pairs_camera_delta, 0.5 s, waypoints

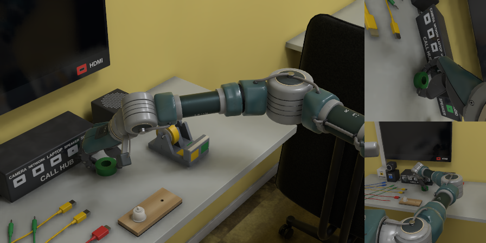R -187 101 1234, 4 58 81, -99 -6 10, 47, tips 15 13 124, 24 74 126, 6 76 125, -10 40 66, -21 39 59. Base. Camera 773, 0 -84 -54

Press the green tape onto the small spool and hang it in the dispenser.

position x=+2 y=-17 z=-16 grip=-19 thumb thumb_x=+4 thumb_y=+42 thumb_z=-12 index index_x=-2 index_y=-23 index_z=-6 middle middle_x=-1 middle_y=-20 middle_z=-6 ring ring_x=+0 ring_y=+0 ring_z=-5 little little_x=+1 little_y=+1 little_z=-4
